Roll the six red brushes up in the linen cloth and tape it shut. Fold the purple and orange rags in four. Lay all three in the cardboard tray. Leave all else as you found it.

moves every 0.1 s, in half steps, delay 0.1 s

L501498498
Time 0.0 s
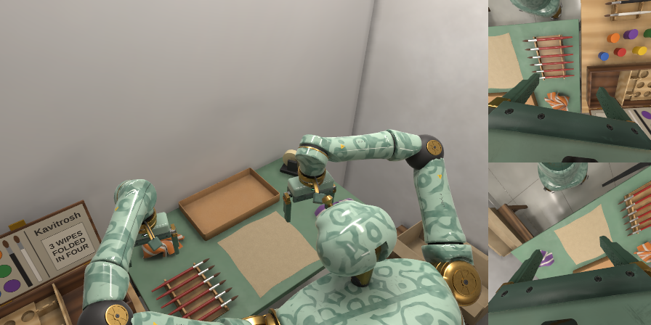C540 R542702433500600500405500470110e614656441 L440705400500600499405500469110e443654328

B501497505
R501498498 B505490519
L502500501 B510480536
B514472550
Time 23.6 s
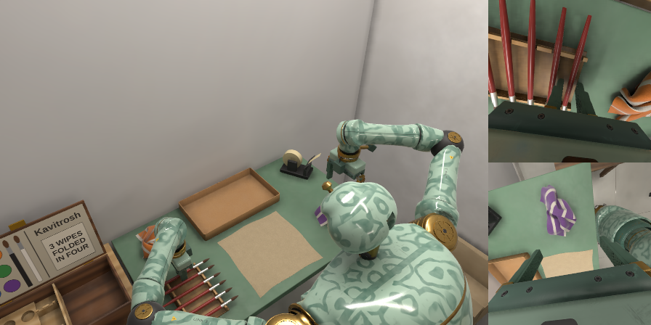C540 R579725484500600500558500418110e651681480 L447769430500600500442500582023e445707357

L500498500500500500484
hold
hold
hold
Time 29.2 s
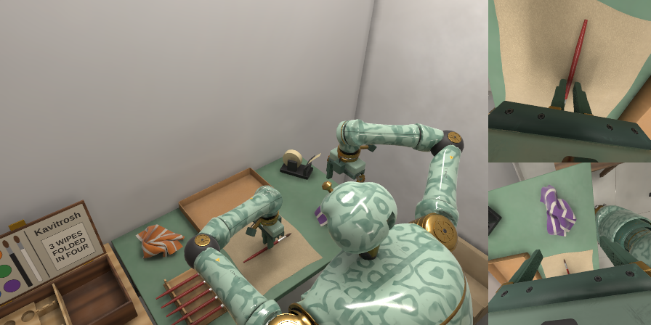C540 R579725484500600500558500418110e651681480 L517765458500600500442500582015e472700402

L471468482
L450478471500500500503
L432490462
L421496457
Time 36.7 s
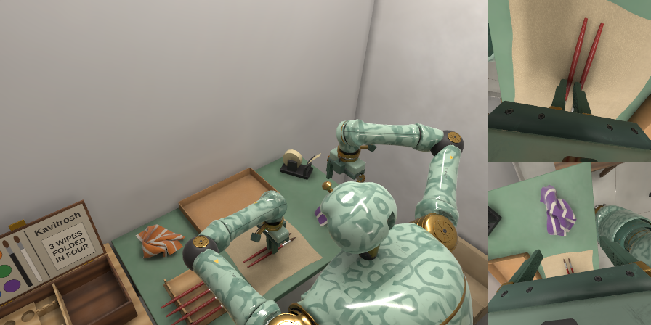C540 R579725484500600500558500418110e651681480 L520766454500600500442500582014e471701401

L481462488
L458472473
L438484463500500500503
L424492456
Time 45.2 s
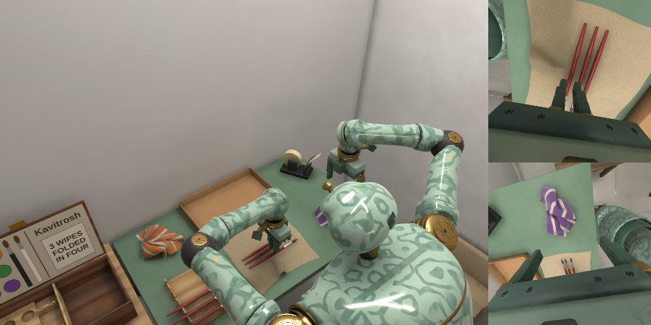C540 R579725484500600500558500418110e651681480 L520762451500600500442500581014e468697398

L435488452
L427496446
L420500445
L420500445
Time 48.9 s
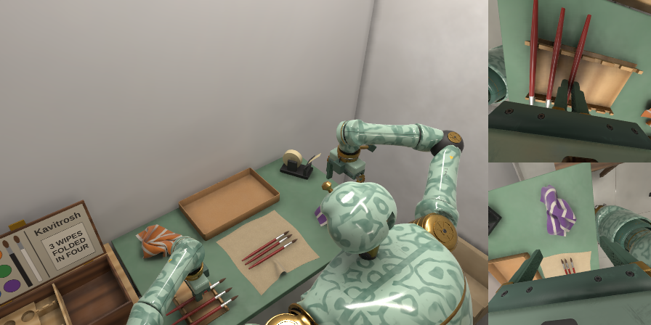C540 R579725484500600500558500418110e651681480 L462763409500600500442500581009e443702339

L538472527
L555486542
L569494554
L576498558
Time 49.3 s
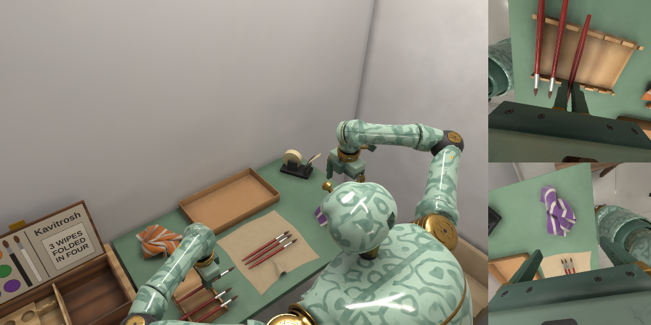C540 R579725484500600500558500418110e651681480 L473760418500600500442500581009e444699351

L577500556
L577500556
L578500559
L576498558
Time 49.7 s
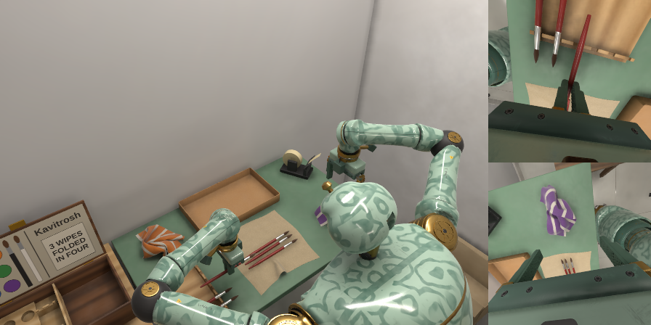C540 R579725484500600500558500418110e651681480 L489760431500600500442500581009e449698371

L576498558
L576500558
L578500559501498498500
L579498557
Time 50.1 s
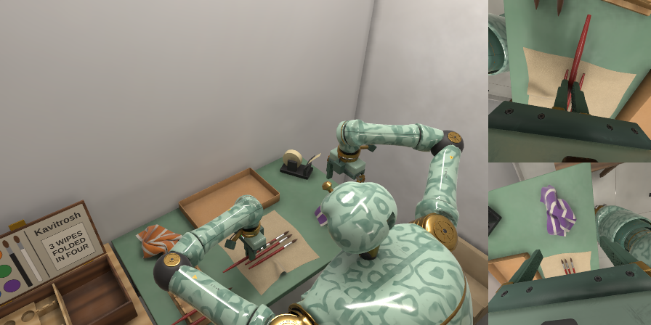C540 R579725484500600500558500418110e651681480 L506760444500600499441500581009e459697389

L573500554
L558510544
L542520531
L521530516
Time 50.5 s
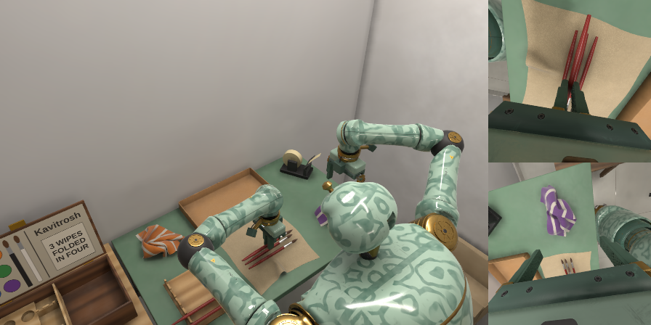C540 R579725484500600500558500418110e651681480 L519762454500600499441500581009e470698400

L506536505
L499530502
L498520499
hold
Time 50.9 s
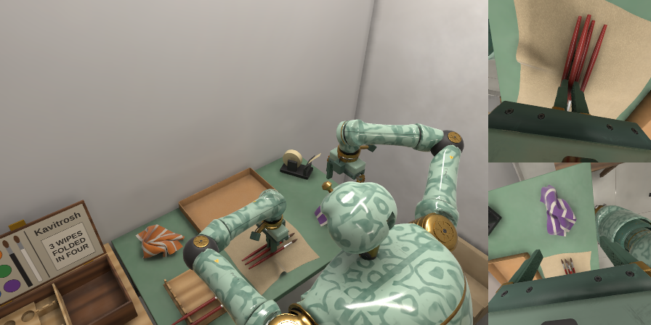C540 R579725484500600500558500418110e651681480 L520769454500600500441500581009e471703401

L501502498
hold
hold
L500498500500500500506
hold
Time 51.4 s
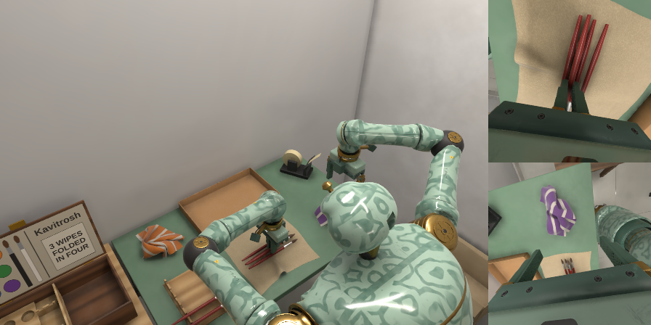C540 R579725484500600500558500418110e651681480 L520769454500600500441500581009e471703401

hold
hold
L501496498
L501478498
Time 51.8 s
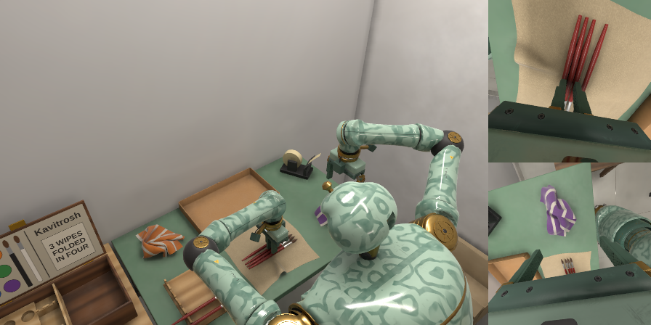C540 R579725484500600500558500418110e651681480 L520769454500600500441500581015e471703401

L499460497
L494454495
L487462486
L467474467
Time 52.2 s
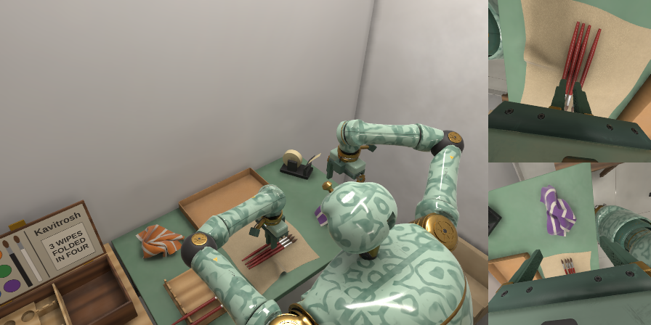C540 R579725484500600500558500418110e651681480 L519760453500600500441500581015e469697399

L448486448500500500503
L434494436
L431500433
L431500433
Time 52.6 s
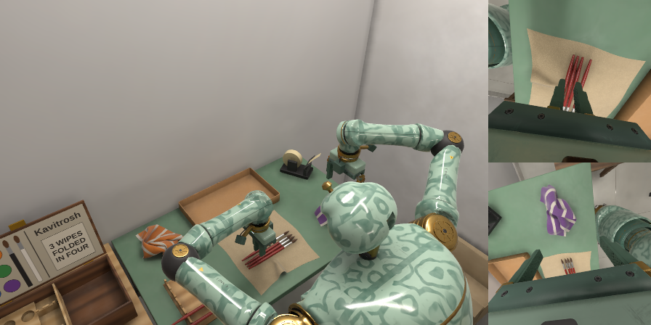C540 R579725484500600500558500418110e651681480 L506759441501600501441500581018e457696386

L431500433497502501500
L431502433
L431502433499500502503
L431500433
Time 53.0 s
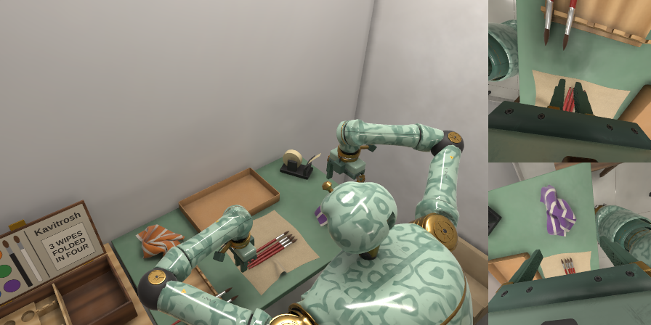C540 R579725484500600500558500418110e651681480 L491759426500600501442500581021e448696367

L431500433
L430500432
L430502432
L431502433497502501500
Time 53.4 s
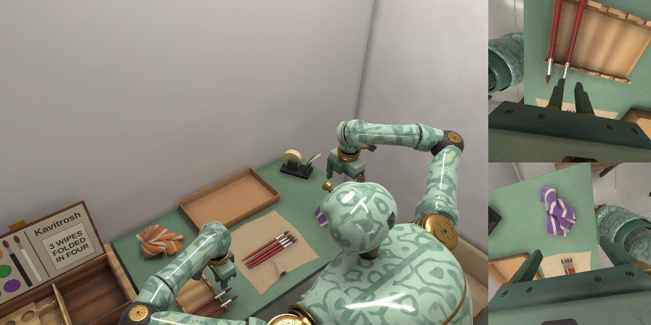C540 R579725484500600500558500418110e651681480 L476759412500600501441500581021e443698346

L436504437
L457516457
L479526480
L494520495
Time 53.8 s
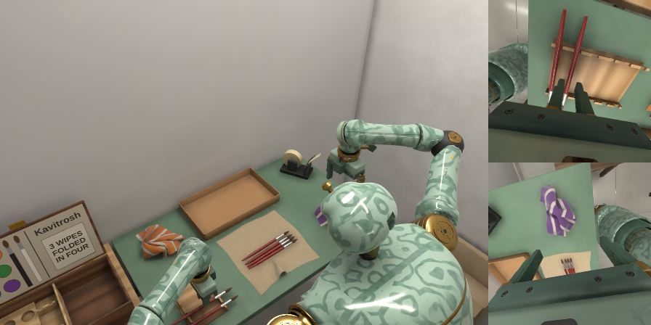C540 R579725484500600500558500418110e651681480 L466763402500600500442500582021e443701334

hold
hold
L501498498
L501500498
L500508500
